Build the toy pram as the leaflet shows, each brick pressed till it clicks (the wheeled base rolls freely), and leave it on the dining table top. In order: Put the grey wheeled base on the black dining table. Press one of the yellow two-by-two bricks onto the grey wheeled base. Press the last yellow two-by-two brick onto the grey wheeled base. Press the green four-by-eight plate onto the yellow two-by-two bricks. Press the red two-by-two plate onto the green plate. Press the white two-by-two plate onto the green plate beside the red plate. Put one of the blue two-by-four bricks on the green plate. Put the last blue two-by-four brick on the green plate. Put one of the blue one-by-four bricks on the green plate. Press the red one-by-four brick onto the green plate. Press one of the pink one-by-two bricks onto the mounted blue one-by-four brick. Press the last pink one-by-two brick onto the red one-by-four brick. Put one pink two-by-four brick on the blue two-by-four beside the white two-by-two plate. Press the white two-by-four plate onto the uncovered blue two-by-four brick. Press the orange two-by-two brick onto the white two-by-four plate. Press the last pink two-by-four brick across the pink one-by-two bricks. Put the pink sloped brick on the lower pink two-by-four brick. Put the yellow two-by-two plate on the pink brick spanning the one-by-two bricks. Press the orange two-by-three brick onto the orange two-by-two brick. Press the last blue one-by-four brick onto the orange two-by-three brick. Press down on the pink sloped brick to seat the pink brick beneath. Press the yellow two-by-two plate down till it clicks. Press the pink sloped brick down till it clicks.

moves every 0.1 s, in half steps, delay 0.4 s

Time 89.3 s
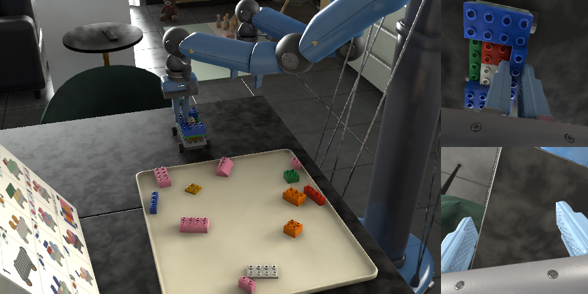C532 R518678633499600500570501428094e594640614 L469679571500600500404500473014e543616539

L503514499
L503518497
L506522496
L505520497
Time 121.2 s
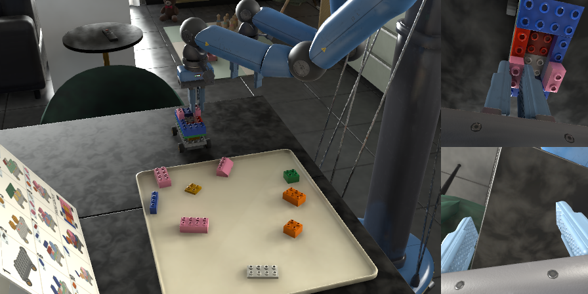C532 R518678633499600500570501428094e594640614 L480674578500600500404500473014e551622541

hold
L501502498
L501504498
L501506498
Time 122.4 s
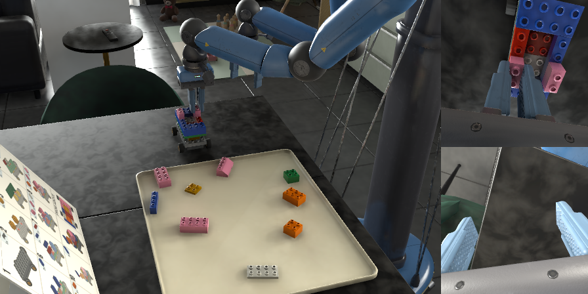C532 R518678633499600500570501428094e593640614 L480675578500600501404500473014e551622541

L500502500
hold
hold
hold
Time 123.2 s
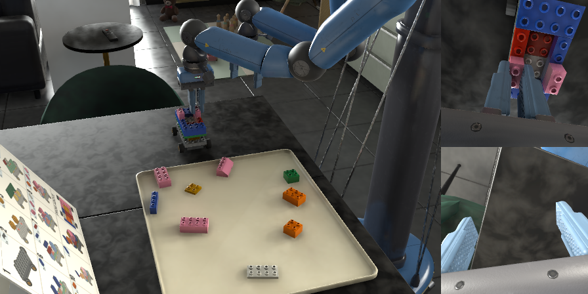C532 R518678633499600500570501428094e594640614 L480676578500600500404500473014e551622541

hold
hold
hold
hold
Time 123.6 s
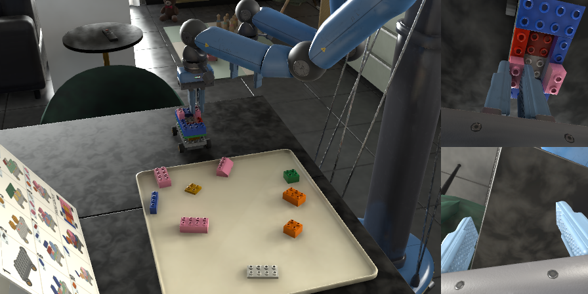C532 R518678633499600500570501428094e593640614 L480676578500600500404500473020e551622541

L500484500
L501470496
L501464484
L502470463500502500540
L502488431500504500540
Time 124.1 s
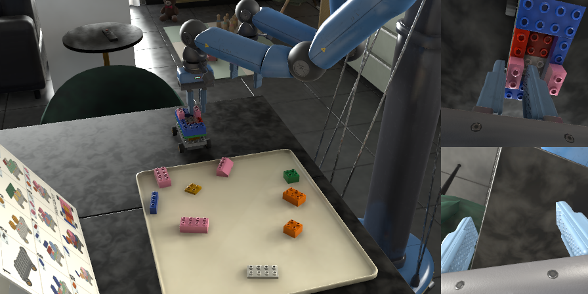C532 R518678633499600500570501428094e593640614 L480676578500600500404500473024e551622541

L502508406500506500540
L500516391500508500540
L502516387500510500540
L503516387498512499540
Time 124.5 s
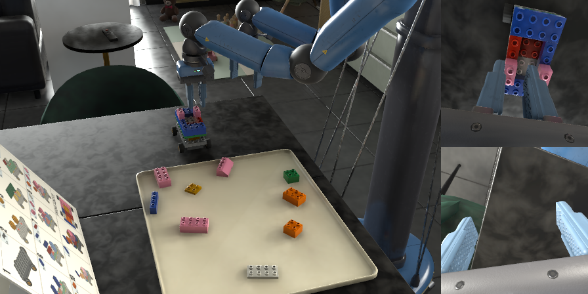C532 R518678633499600500570501428094e593640614 L480669572500600500403500474024e551623539

L503518389498512499530
L501518389500512500500
L501516389500514500500
L502516387498514499500
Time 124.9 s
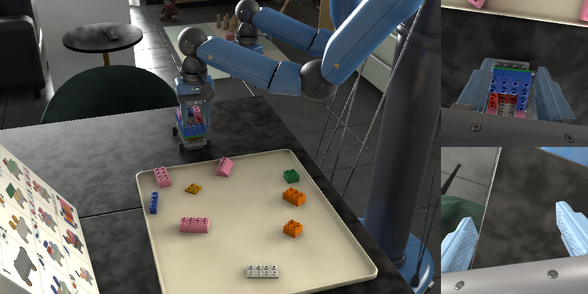C532 R518678633499600500570501428094e593640614 L481672548500600501402500481056e556629528

L503516387498512499500
L503516387500512500500
L501516389500512500500
L501516389497510501500
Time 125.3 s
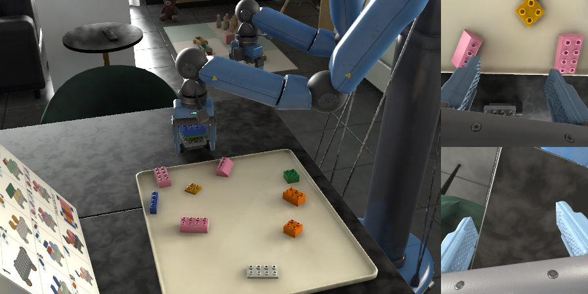C532 R518678633499600500570501428094e593640614 L481676524500600501400500491078e559632519

L502516391497510501500
L503514402498508499500
L502510418500506500500
L500508441
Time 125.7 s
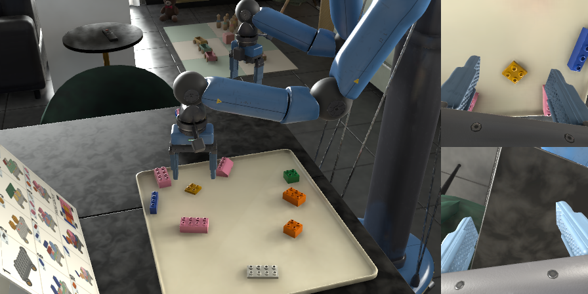C532 R518678633499600500570501428094e593640614 L481680499500600501400500500078e560632510

L501506460498502499500
L500502481
hold
hold
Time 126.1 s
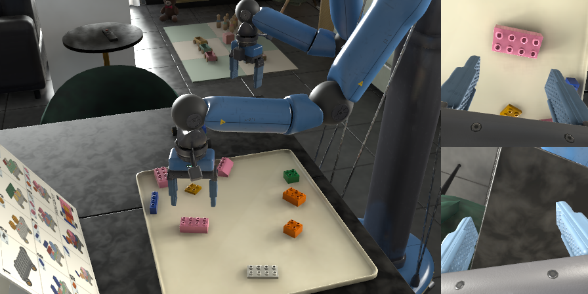C532 R518678633499600500570501428094e594640614 L482683479500600501400500506078e558630502

L500498500
hold
L500508500
L500522500
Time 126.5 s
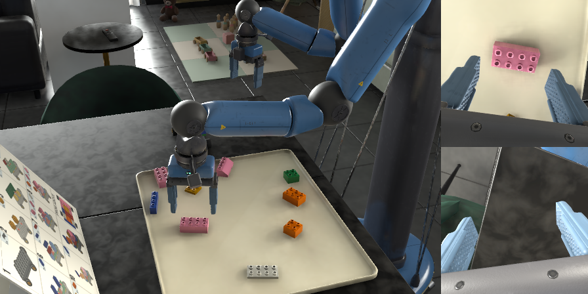C532 R518678633499600500570501428094e594640614 L482683475500600500400500506078e557630500

L500536500
L501544498501500503500
L501542498
L500532500
L500518500500500500460
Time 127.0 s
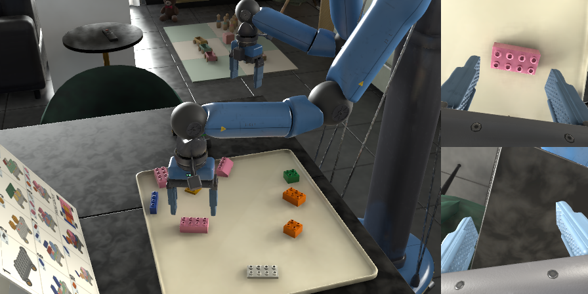C532 R518678633499600500570501428094e593640614 L482685475501600500400501506078e557630500

L500508500500500500460
L500504500500500500460
L500500500500500500460
L500500500500500500490
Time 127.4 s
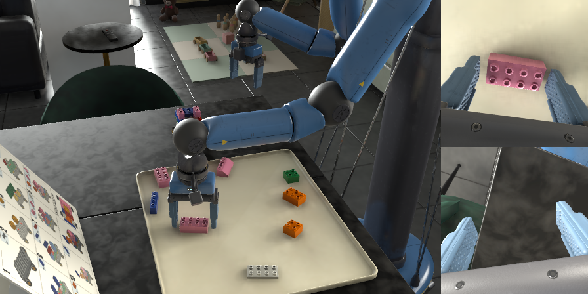C532 R518678633499600500570501428094e593640614 L482694475500600501400500506078e558630500

L500500500500500500490
L500500500500500500490
hold
hold
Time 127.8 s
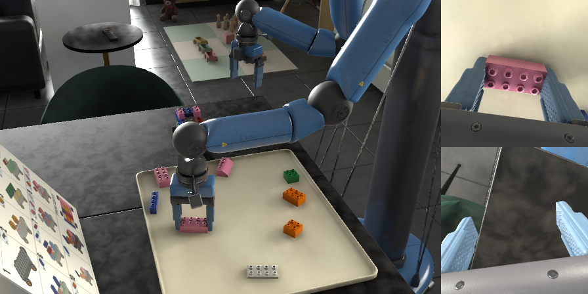C532 R518678633499600500570501428094e593640614 L482695475500600501400500506062e557629500

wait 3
L499494516
L496488537500498500500
L494482555500496500500
L494478570500496500500
L495472587500494500500
L492468601500492500500
L491464609500490500500
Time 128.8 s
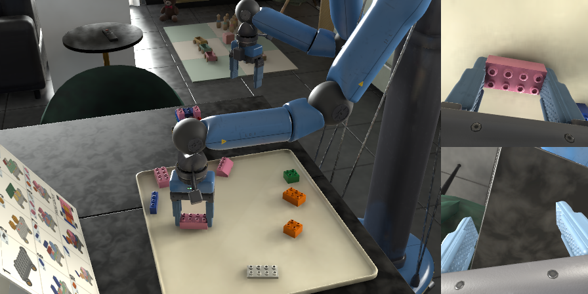C532 R518678633499600500570501428094e593640614 L481694479500600500400500506062e558630502

L490464613501488498500
L490464615501488498500
L489462616502488501500
L489462616502488501500
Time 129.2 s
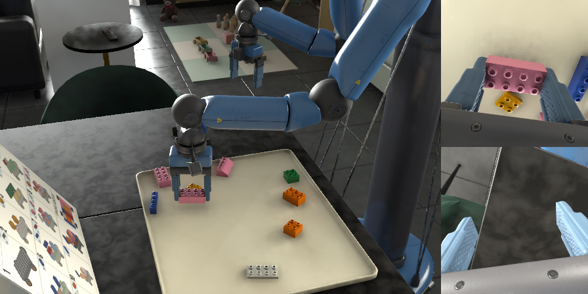C532 R518678633499600500570501428094e593640614 L480688497499600500400499501062e559632509

L490462615502488501500
L491462615500486500500
L491462617500488500500
L489462616501490498500
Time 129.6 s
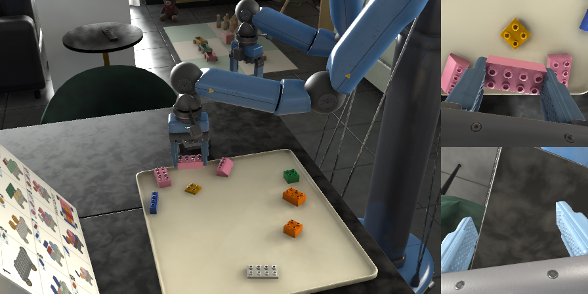C532 R518678633499600500570501428094e593640614 L478680522500600500400500492062e557631517

L490462615503490499500
L490462615502490501500
L490468613502492501500
L492490601
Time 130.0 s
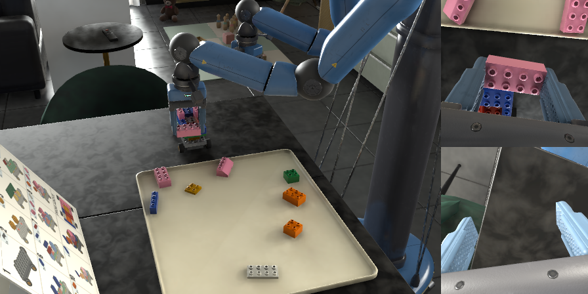C532 R518678633499600500570501428094e594640614 L475672548499600499402499482062e552626528

L495516580500498500500
L495538547
L498548518
L499542504
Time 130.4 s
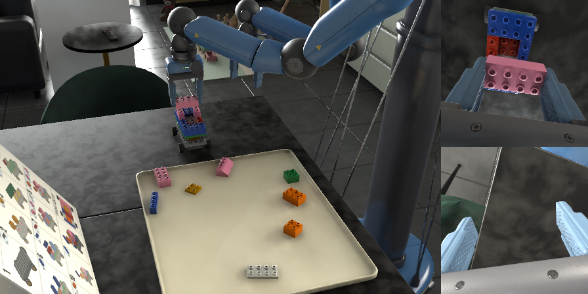C532 R518678633499600500570501428094e594640614 L473664573500600500403500475062e545618540

L501528498
L501514498
hold
hold
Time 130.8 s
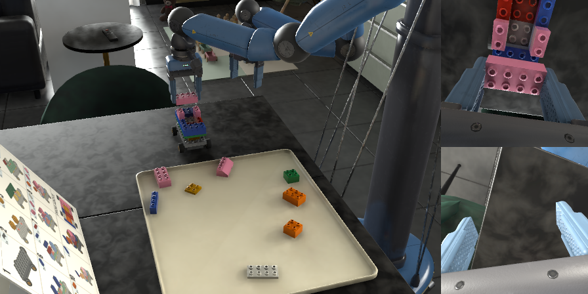C532 R518678633499600500570501428094e594640614 L472671585500600499403500474062e542612547

hold
hold
L499502497
L499504496500498500500
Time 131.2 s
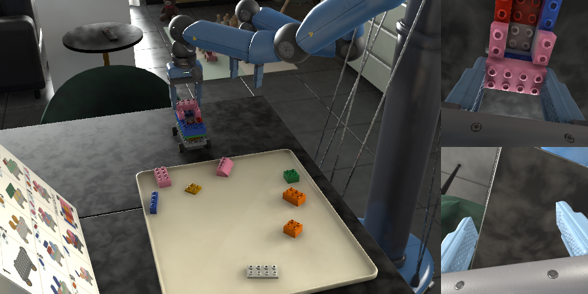C532 R518678633499600500570501428094e594640614 L472675585500600500403500474062e542612547

L501504496
L501504496
L501504498
L501506498
L503514499
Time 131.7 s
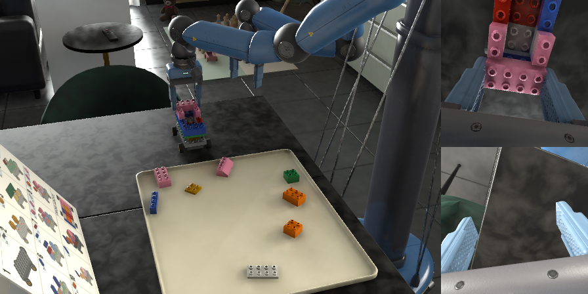C532 R518678633499600500570501428094e593640614 L472676585500600500404500474062e542612547

L503522497
L506530496
L508536494
L508538494
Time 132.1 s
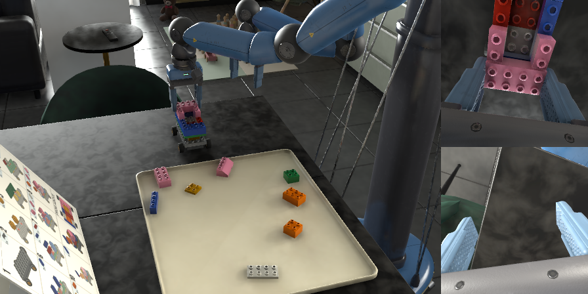C532 R518678633499600500570501428094e594640614 L472676584500600500404500473062e542613546

L508532496
L505518497
L503506499
L502504501
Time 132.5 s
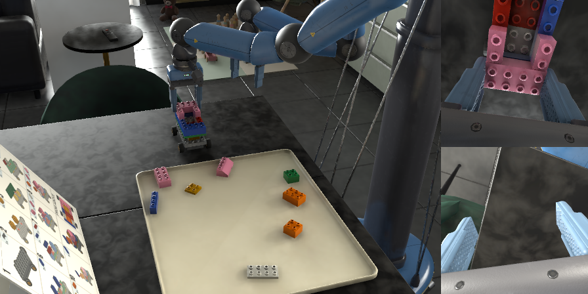C532 R518678633498600500570501428094e594640614 L472677584498600500404499473062e542613546

hold
L503502499
hold
hold
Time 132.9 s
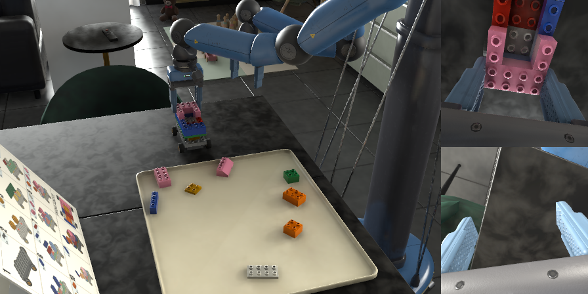C532 R518679633499600500570501428094e594640614 L472677584499600500404499473062e543613546

hold
hold
L503502499501500498510
hold
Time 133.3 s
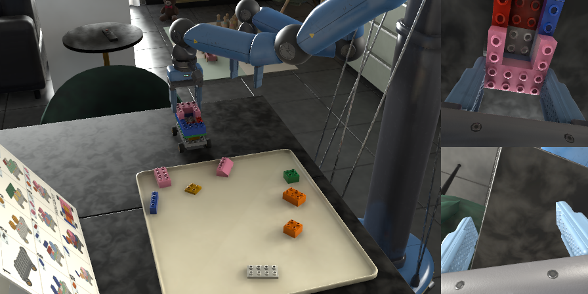C532 R518678633499600500570501428094e593640614 L472677584499600500404499473062e543613546

hold
hold
hold
hold
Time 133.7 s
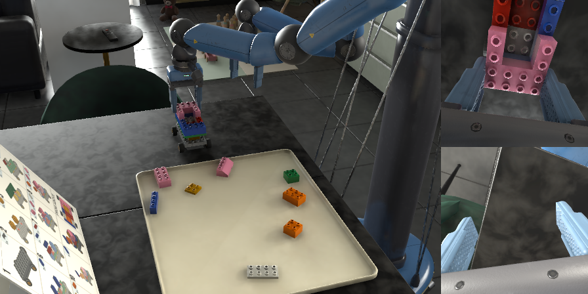C532 R518678633499600500570501428094e593640614 L472677584499600500404499473062e543613546

hold
L500500500
hold
hold
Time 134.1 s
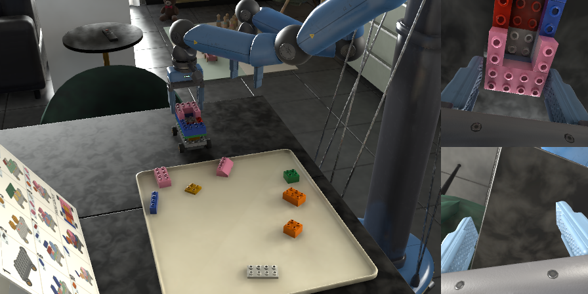C532 R518678633499600500570501428094e593640614 L472678584500600500404500473072e543613546

L500482500
L501464498
L504452489
L510452470
L521474435500502500500
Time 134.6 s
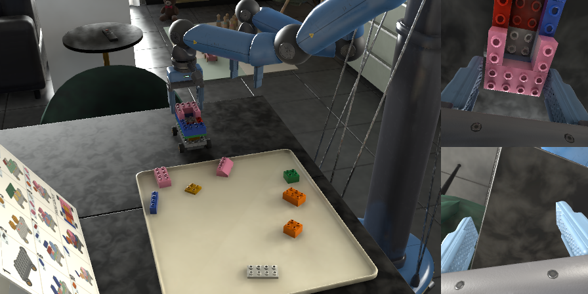C532 R518678633499600500570501428094e593640614 L472677584500600500404500473072e542613546

L532502403500504500506
L538516386500506500500
L539518382498506499500
L539518382498506499500
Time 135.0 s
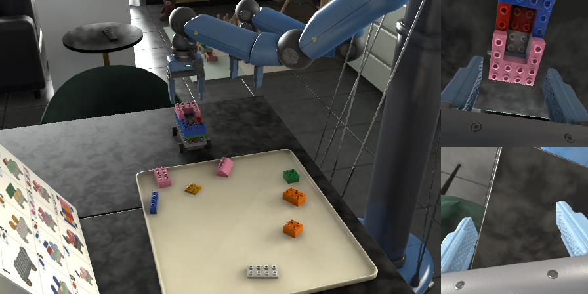C532 R518678633499600500570501428094e593640614 L474667579500600500404500474072e544615544

L536516384498506499500
L538516384499508497500
L539518382501508498500
L537518382500508500500
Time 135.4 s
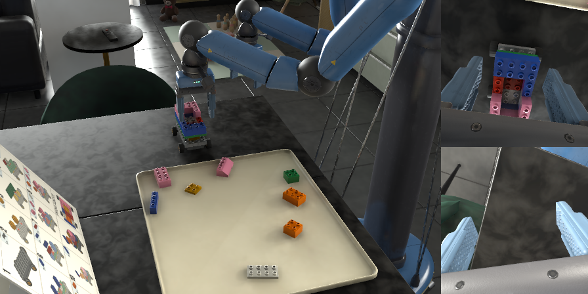C532 R518678633499600500570501428094e593640614 L482670555499600500403499478078e555627531

L536516384498508499500
L538516384498508499500
L538516384498508499500
L538516386498508499500
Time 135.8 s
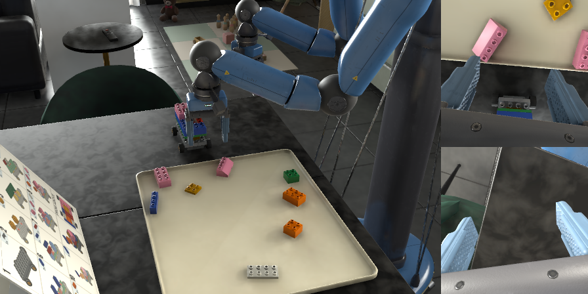C532 R518678633499600500570501428094e593640614 L490674529500600501401500483078e565635520

L536516384498508499500
L536518384498508499500
L536516384498508499500
L538516384498508499500
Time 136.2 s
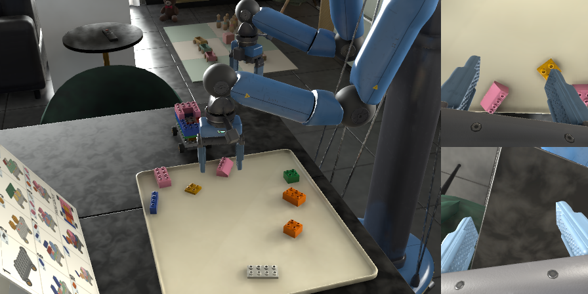C532 R518678633499600500570501428094e593640614 L498677504500600501401500490078e574638513

L538516384500508500500
L536516384500506500500
L536516385497506501500
L533514395
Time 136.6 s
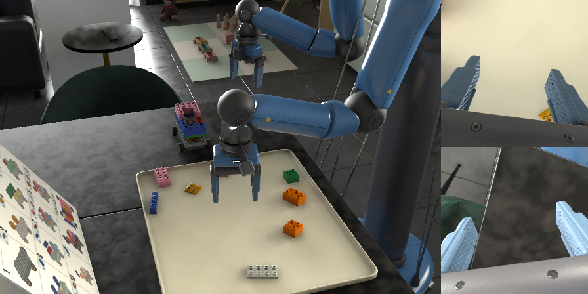C532 R518678633499600500570501428094e593640614 L506681478500600500400500496078e579639507

L528512410498504499500
L520508433
L513504456
L505502478
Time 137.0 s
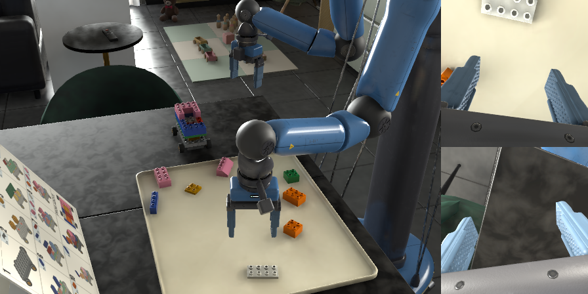C532 R518678633499600500570501428094e593640614 L515685454500600501400500501078e579638500

hold
hold
L500498500
L500502500
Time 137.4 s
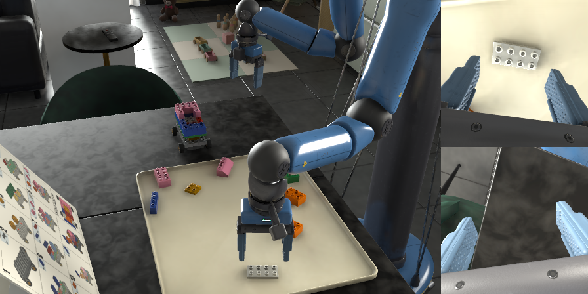C532 R518678633499600500570501428094e593640614 L519686441500600501400500502078e578637494

L498512499
L498524499
L499534497
L499538497
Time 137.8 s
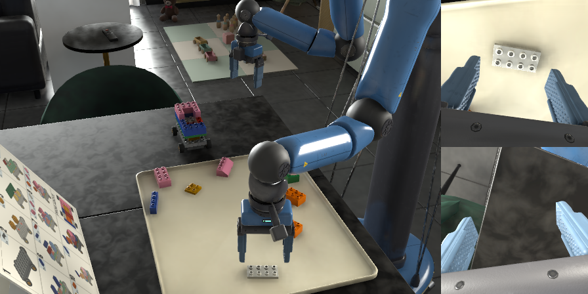C532 R518678633499600500570501428094e594640614 L519686440500600500400500502078e578636493

L500530500
L500518500500500500460
L500510500500500500460
L500506500500500500460
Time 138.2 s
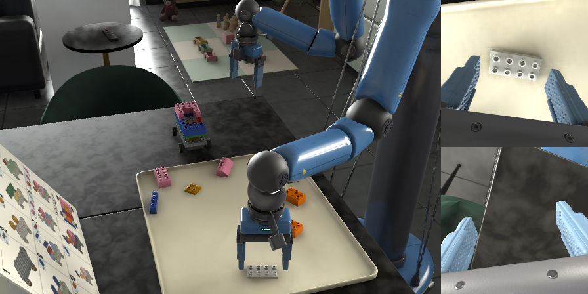C532 R518678633499600500570501428094e593640614 L519692440500600500400500502078e578636493

hold
hold
L500498500500500500460
L500500500500500500490
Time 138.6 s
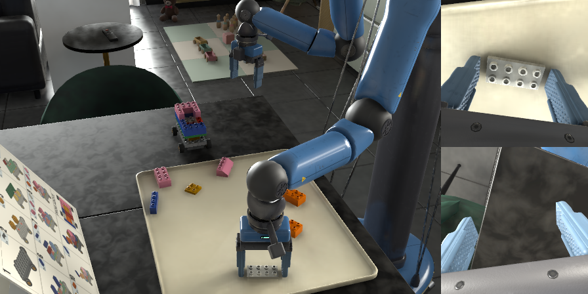C532 R518678633499600500570501428094e593640614 L518696440500600500400500502078e578636493

L500500500500500500490
L500500500500500500490
hold
hold
L495496515
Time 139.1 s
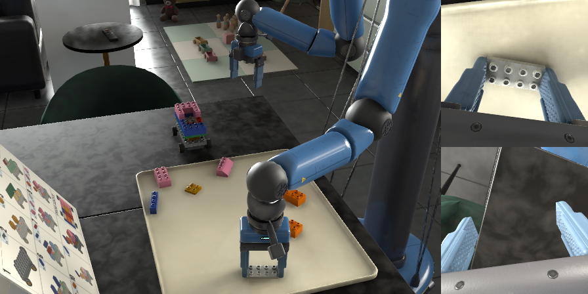C532 R518678633499600500570501428094e593640614 L518697440500600500400500502063e578636493

L489492534
L485490552500498500500
L479488565500496500500
L474484580500494500500
L470482591500494500500
L467480601500494500500
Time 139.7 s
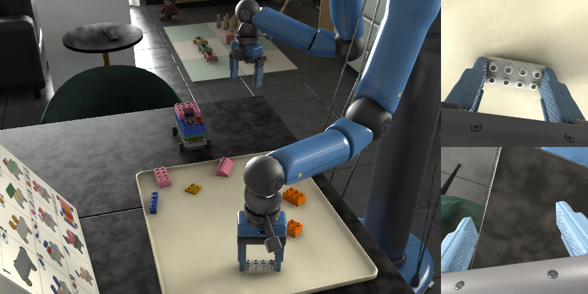C532 R518678633499600500570501428094e594640614 L517696445500600500400500502063e578637495

L465480606502492501500
L464480610502492501500
L466480611502492501500
L464478610502490501500
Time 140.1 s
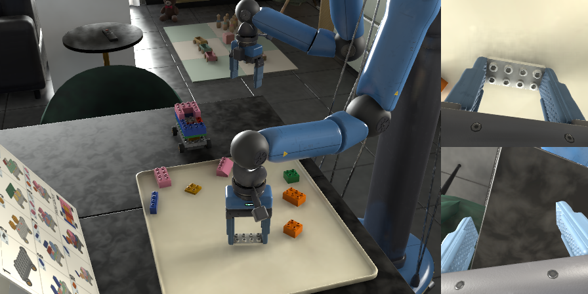C532 R518678633499600500570501428094e594640614 L511692463500600499400500498063e580639502

L464478610502490501500
L464478610502490501500
L464478610502490501500
L462478610502490501500
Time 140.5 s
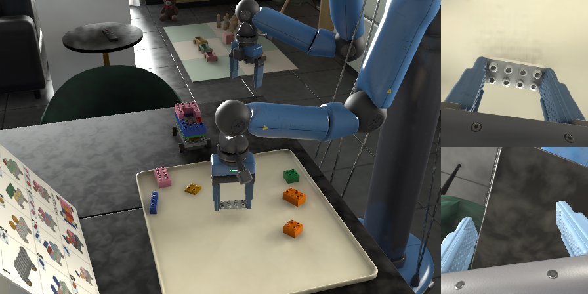C532 R518678633499600500570501428094e594640614 L503688487500600499400500491063e580639508

L462478610500490500500
L464478608500492500500
L464478608502492501500
L464480608502492501500
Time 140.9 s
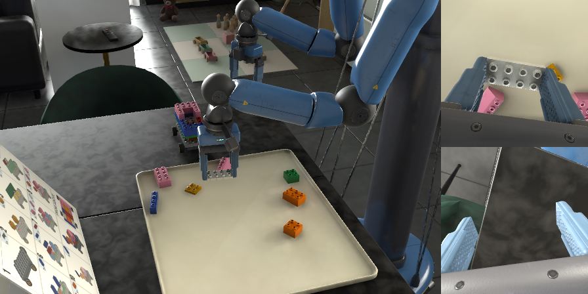C532 R518678633499600500570501428094e594640614 L495683511500600500401500484063e575638513

L465480606502494501500
L468480597502494501500
L472482584
L477488568
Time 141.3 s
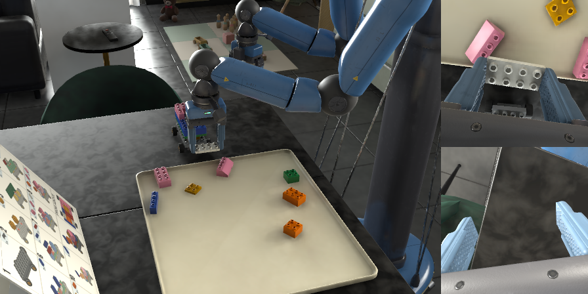C532 R518678633499600500570501428094e594640614 L487678535500600499403500477063e566635520

L483496551
L491506528500498500500
L496514511
hold
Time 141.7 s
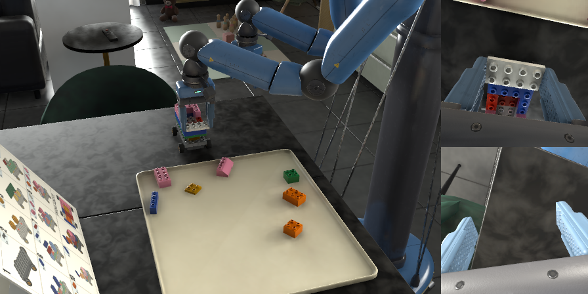C532 R518678633499600500570501428094e594640614 L480675556500600500404500474063e556629529

hold
L500500500
hold
hold
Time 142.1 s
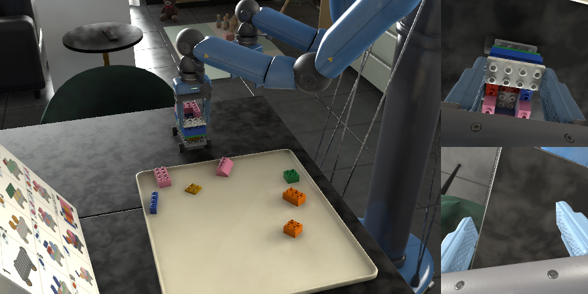C532 R518678633499600500570501428094e594640614 L479676561500600500404500473063e553626533

L500502500500502500500
L500504500
L501506498
L501508498
L503514499
L504524499
